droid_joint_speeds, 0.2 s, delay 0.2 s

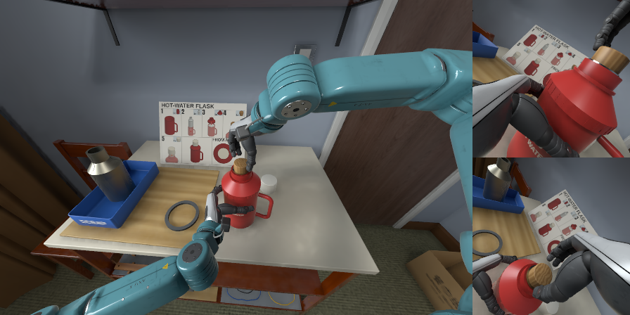R joints 133 49 -105 125 -101 71 -109, 481 -155 255, 1 1 -100, 99 17 1, 53, tips 15 12 125, 21 80 126, 4 79 126. L joints 53 13 -82 109 -26 -62 152, 483 -140 110, 35 -90 -27, -93 -36 -1, 96, tips 16 19 120, 22 -97 127, 5 -96 127. Torso joints 243. Base. Head -20 37. Camera 176 -29 511, 75 -27 -61, -34 -94 0

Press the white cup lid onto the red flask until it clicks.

[-0.16, 0.40, -0.04, -0.38, -0.01, -0.13, -0.72, 0.00, 0.000, -0.028, -0.009, 0.000, 0.025, -0.004, 0.000, 0.046, -0.004, 0.00, 0.00, 0.00, 0.00, 0.00, 0.00, 0.00, 0.11, 0.000, 0.000, 0.000, 0.000, 0.000, 0.000, 0.000, 0.000, 0.000, 0.000, 0.000, 0.000, 0.00, 0.00, 0.00]
